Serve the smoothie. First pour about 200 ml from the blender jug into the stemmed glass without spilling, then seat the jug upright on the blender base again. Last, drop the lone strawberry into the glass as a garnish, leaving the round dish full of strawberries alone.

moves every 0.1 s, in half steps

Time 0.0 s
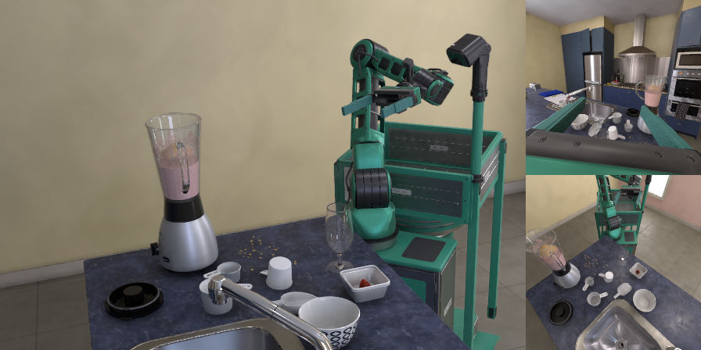C521 R559638708426507433434512574128e584628844

R502498504
R490500503500502500500e504488484
R472504502501504498500e519496491
R444508499503506500500e514492488
R424510497503508500500
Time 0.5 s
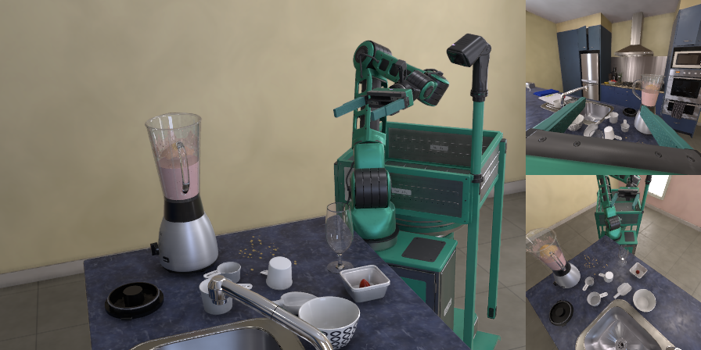C521 R550639708424509436437511576128e587630846

R406514497504510498500
R399516496507512497500
R396516497507512497500
R396516494504512498500
R396516494504512498500
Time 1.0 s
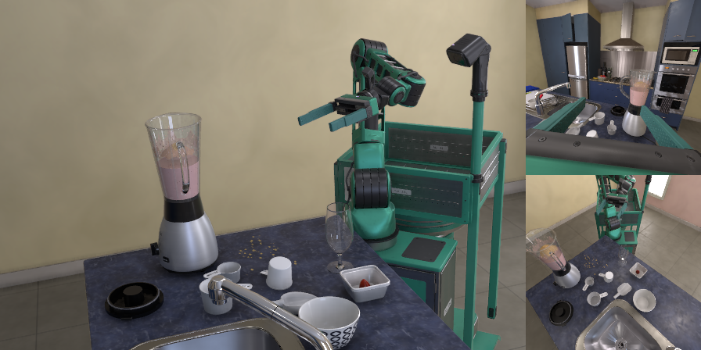C521 R526644706419513443444509582128e584627842

R396516494506514499500
R399516494506514499500
R397518492504512498500
R395518491504512498500e480450412
R398518491506512499500
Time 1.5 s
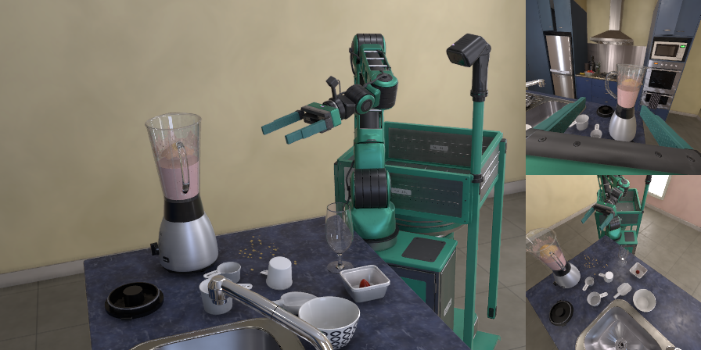C521 R496649703413518455455506589128e581619830

R398518488506512499500
R398518488504512498500
R396518487504512498500
R399518486506512499500
R403518487506512499500
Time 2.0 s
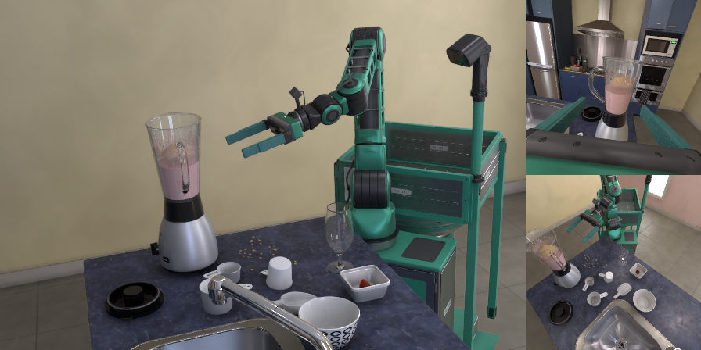C521 R469655700409522466465502594128e579610811

R407518485504512498500
R422514488504510498500
R444510492503506500500
R469504495502504501500
hold
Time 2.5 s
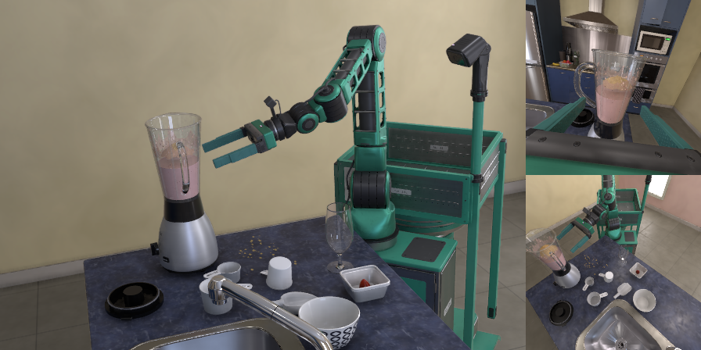C521 R453659697407524472472500596128e575606793

R500496503500500500500
hold
hold
R494500498
R479504495
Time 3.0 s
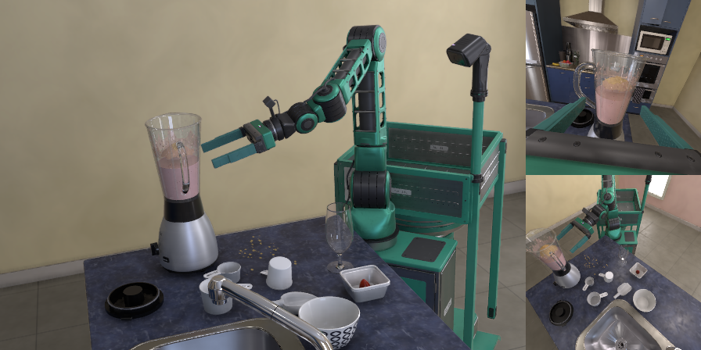C521 R452659697407524472471500596128e575605793

R461510489
R447514484
R441516482
R442516485
R446512486
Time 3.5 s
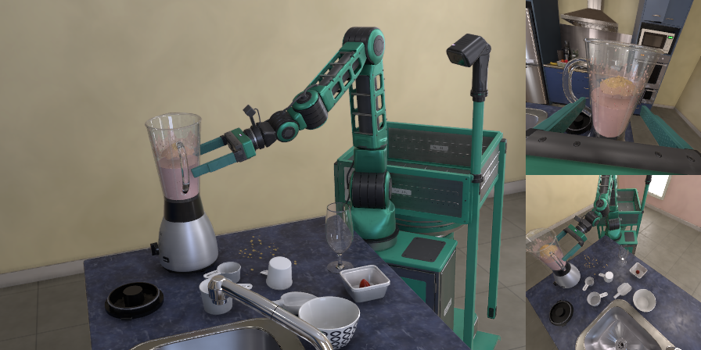C521 R437663693407524473472500596128e571604780

R449510488
R459510488
R467508491
R476502495
hold
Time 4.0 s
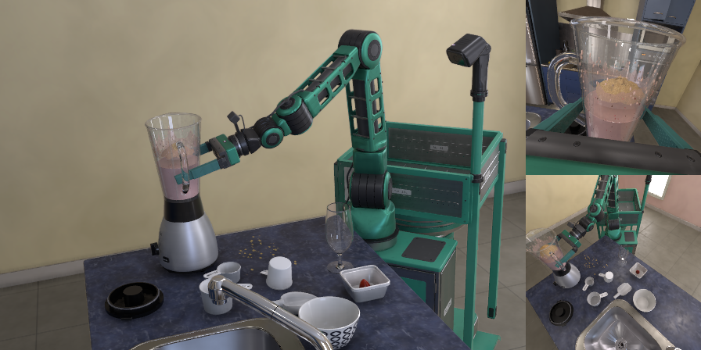C521 R428665690407524472472500596128e567604769

hold
hold
hold
hold
hold
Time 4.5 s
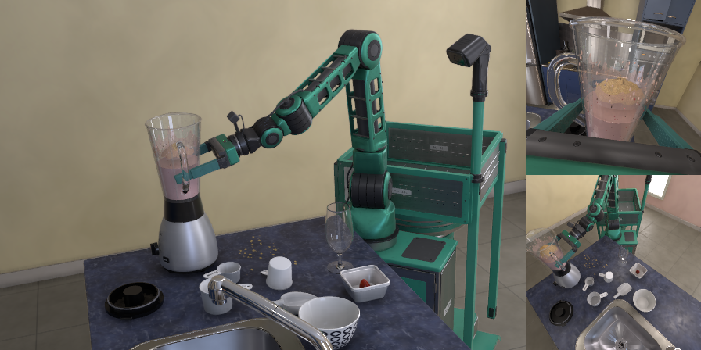C521 R428665690407524472471500596128e567604769

R504496505
hold
hold
hold
R502496501500500500460
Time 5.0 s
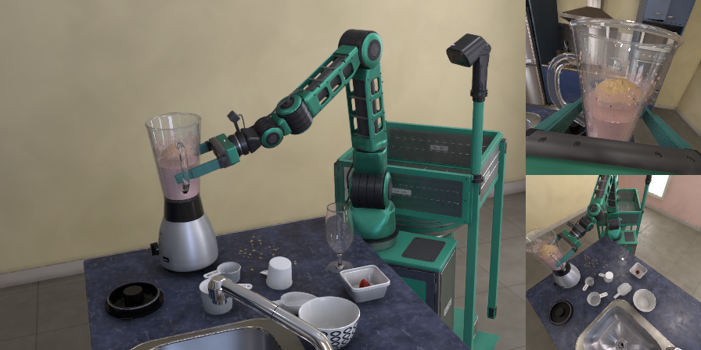C521 R428665690407524472471500596128e567604769

R502496501500500500460
R502496501500500500460
hold
hold
R501498506500500500490
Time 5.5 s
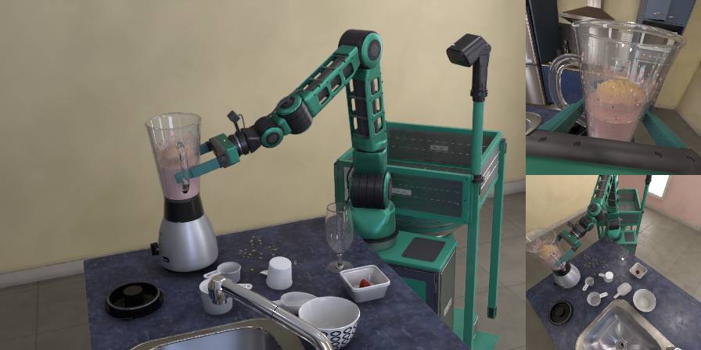C521 R428665690407524472471500596119e567604769

R501498506500500500490
R501498506500500500490
hold
hold
hold
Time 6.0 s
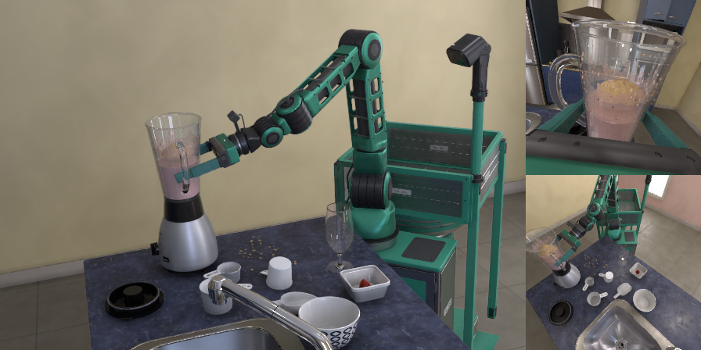C521 R428665690407524472471500596119e567604770

hold
R500484503
R502470501
R507450500
R515434496498502503500
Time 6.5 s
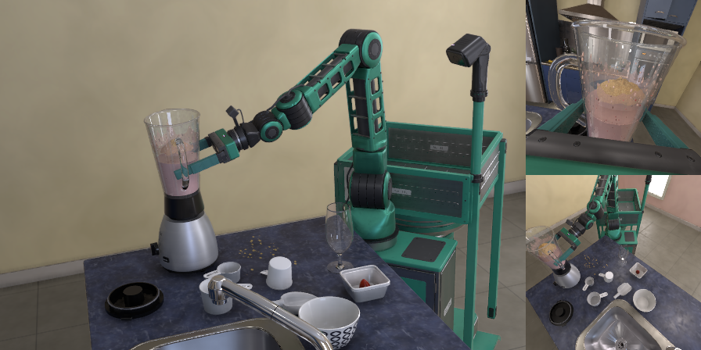C521 R429661690407526473471499596119e568604771

R539432484495502504500
R561448467493502503500
R580462457490502503500
R587478451487504501500
R591484449483504500500
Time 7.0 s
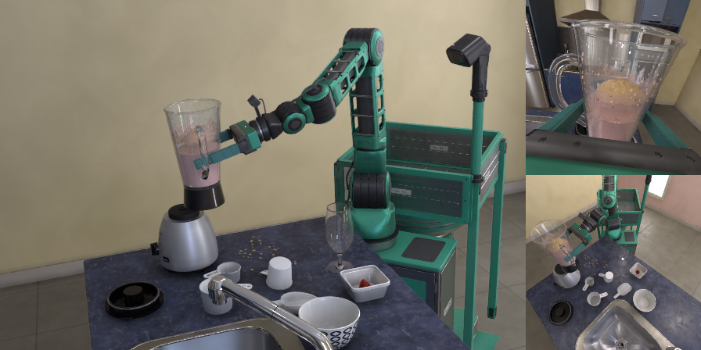C521 R443654681407526474475504597119e571604775

R591486452481502499500
R590488454480502498500
R595490453477504498500
R594496452477504498500
R594500452477504498500
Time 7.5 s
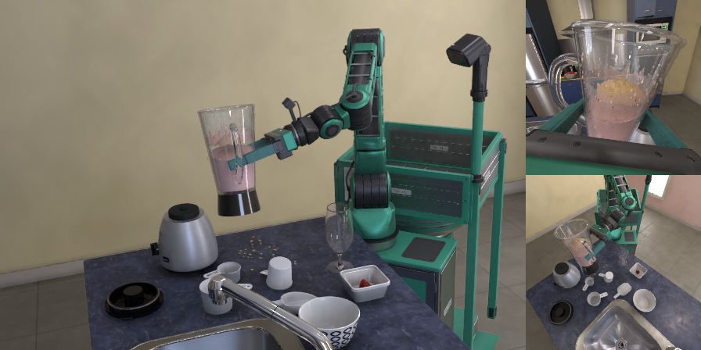C521 R466654668407525473479522595119e572604772

R593504453477504498500
R593506453477504498500
R593512456475504497500
R590514457475504497500
R590518457474504499500
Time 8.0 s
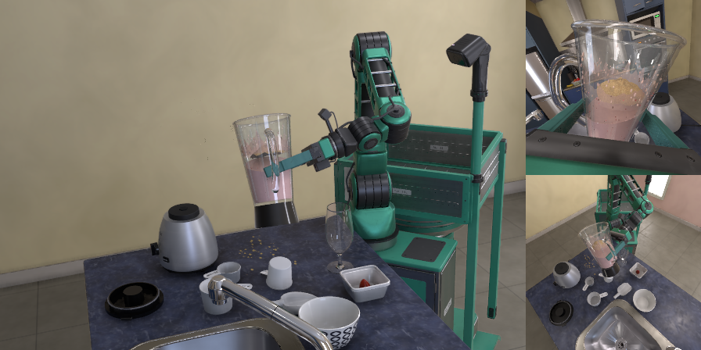C521 R492660655407523472484544589119e575605760

R592520455474502499500
R588522457476502500500e530520406
R588526457477504498500e537524404
R588528457475504497500e550528403
R584528462474504499500e560532413
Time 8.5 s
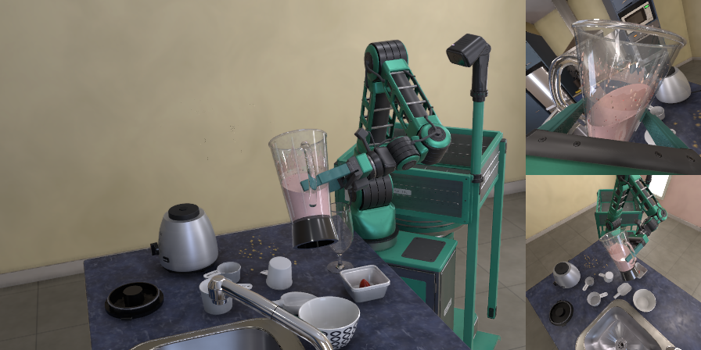C521 R514669643406520471489562578119e582608743

R585530460474504499500e575538416
R581532462476502500500e583542422
R573530467478502499500e586544431
R564530472481502499500e580546440
R552526479483502500500e569544449
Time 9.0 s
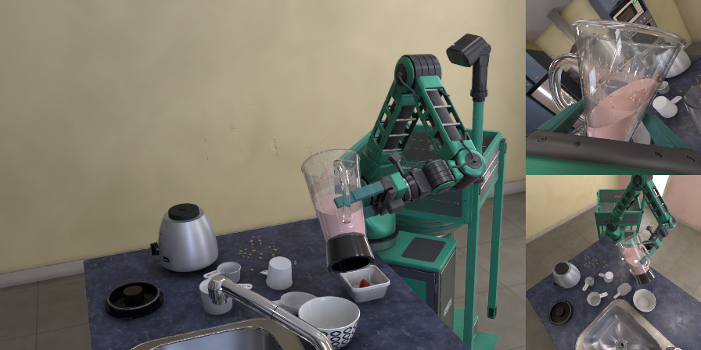C521 R532680633406517470493575565119e602616730

R540522485484502501500e560540454
R527516490490500500500e547536462
R518512496494500501500e532528469
R509502501
hold
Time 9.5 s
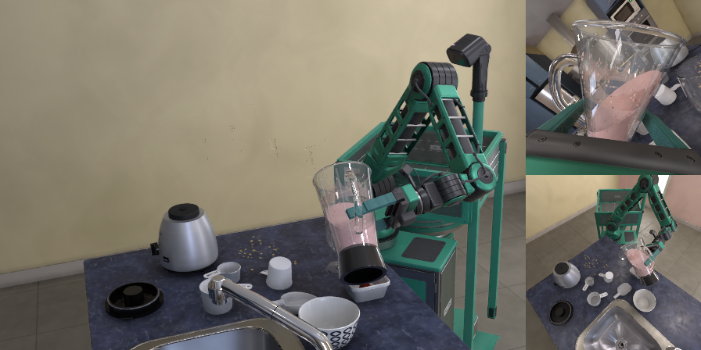C521 R537685630406516470493578562119e612622726

hold
hold
R502490504494500501500
hold
hold
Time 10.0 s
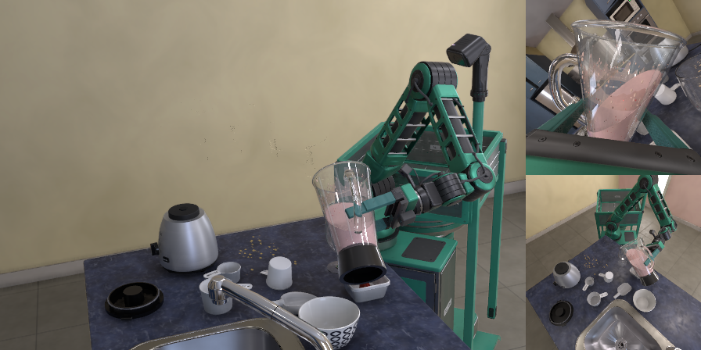C521 R537685630406516470494579561119e612621726

R502488504495500504500
hold
hold
hold
R503494502490500500500
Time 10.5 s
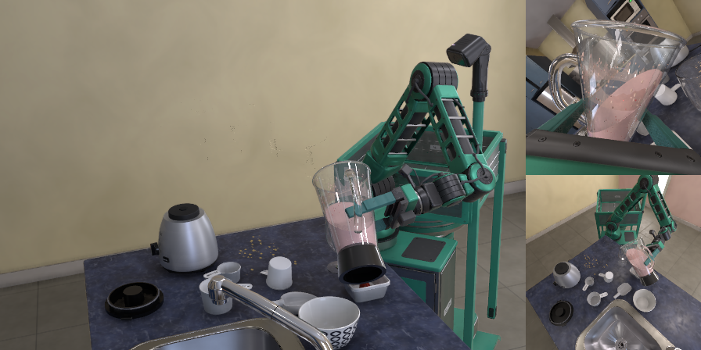C521 R537685631406515470493579560119e612622726

R503498502483500500500e516518477
R505500504481500499500e522520479
R504496505483500500500e524520480
R503488507484500501500e517516483
R504480505486500499500e516514484
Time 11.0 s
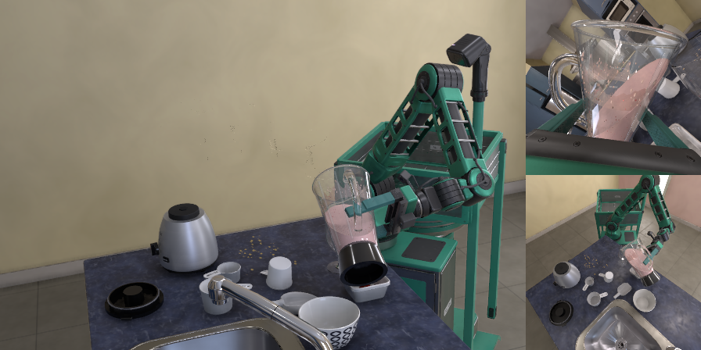C521 R537686631406512468494587549119e616623726

R502478504488502499500e515514486
R502480504490500500500e516514484
R502484504e516516484
R504486505493500503500e517516483
R504488505e518518481
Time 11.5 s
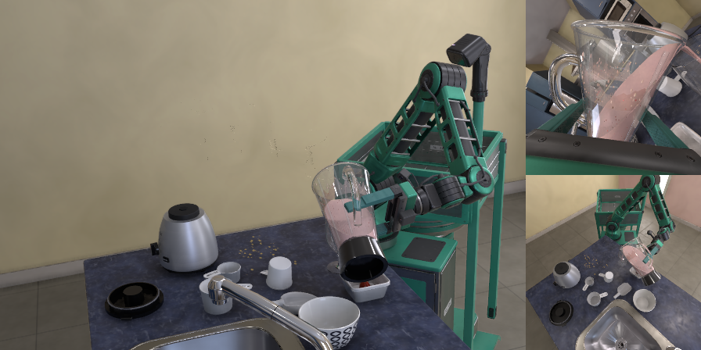C521 R537685631406511468495589545119e619623729

R502488504e518518481
Re511516481
R503488502
R502486504494500501500
hold
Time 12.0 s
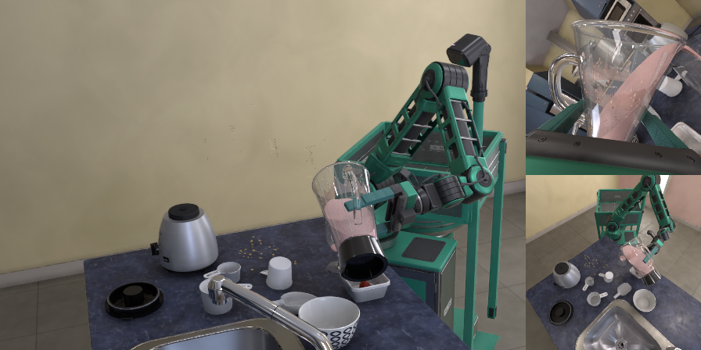C521 R537684631406511468495590544119e620624729

hold
R504490505496500502500
R504488505
hold
R502488504496500502500
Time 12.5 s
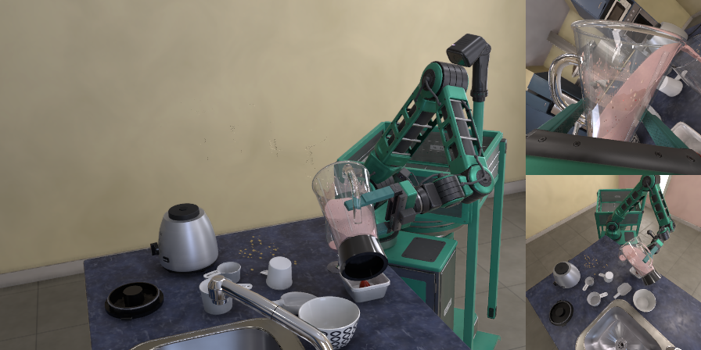C521 R537684631406511467495590544119e620624730

R502488504
R502488504494500501500
hold
R502488504
hold
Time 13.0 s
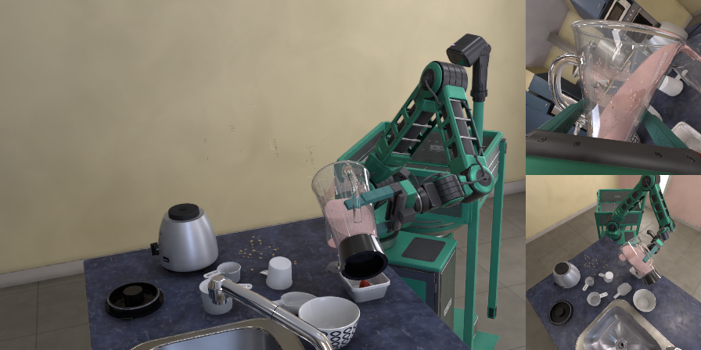C521 R537683631406510467495590543119e620623730

R502488504
R503488502494500501500
hold
R502488504
R502488504496500502500
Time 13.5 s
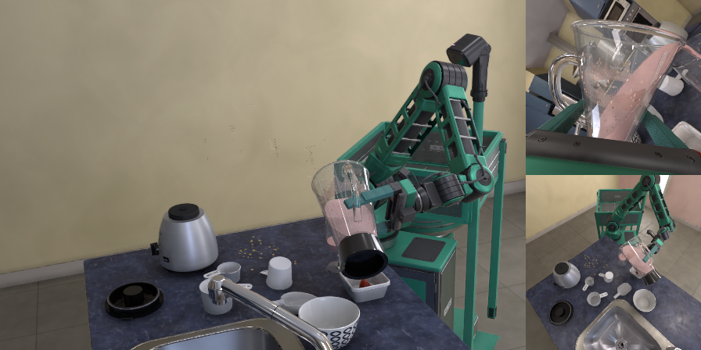C521 R537683631406510467496591542119e620623730

hold
hold
R502488504
R502488504494500501500
hold
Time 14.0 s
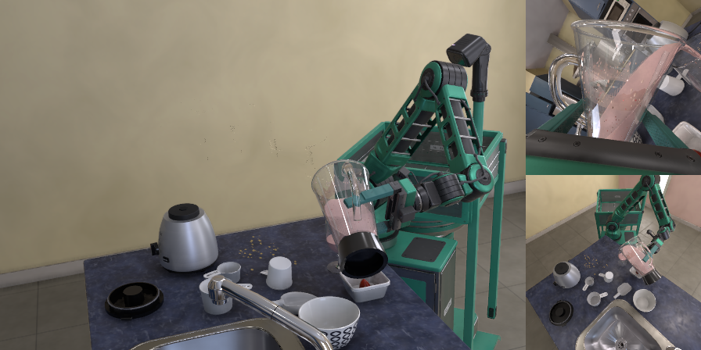C521 R537682631406510467496591540119e620623730

hold
R502488504496500502500
hold
R504488505
hold
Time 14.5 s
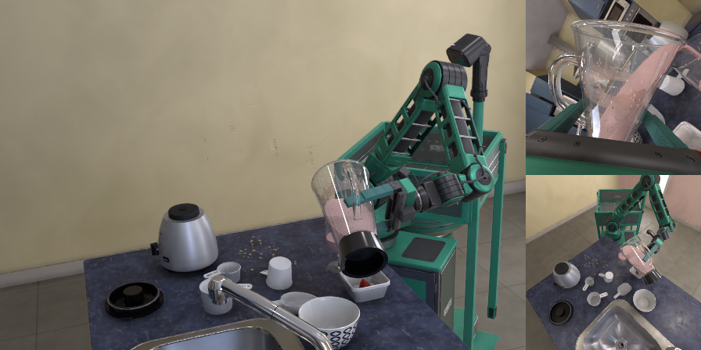C521 R537682631406510467495591540119e620623730

hold
hold
hold
hold
hold
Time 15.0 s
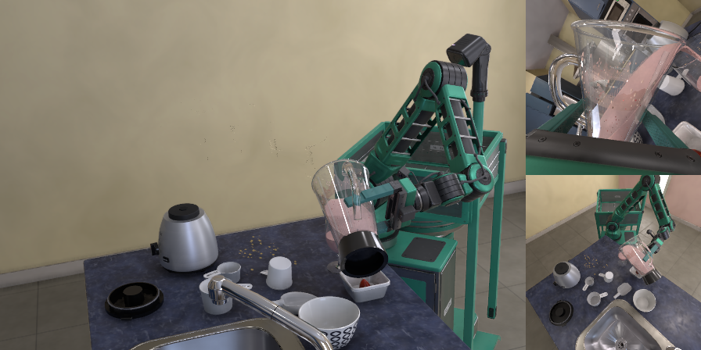C521 R537682631406510467495591540119e620623730

hold
R502488504494500501500
hold
R502486504494500501500
hold
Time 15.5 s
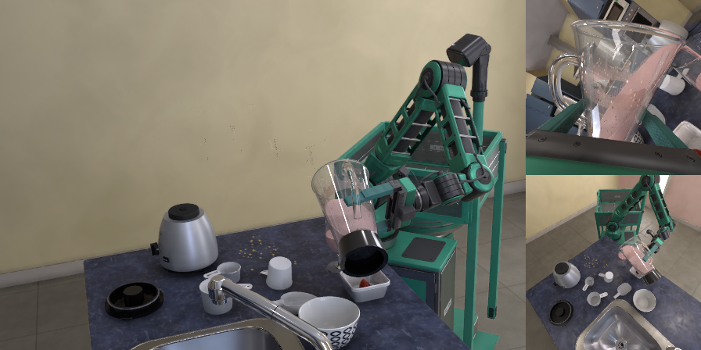C521 R537682631406510467496592539119e619623730

R502486504494500501500
hold
R502488504493500503500
R502488504
hold
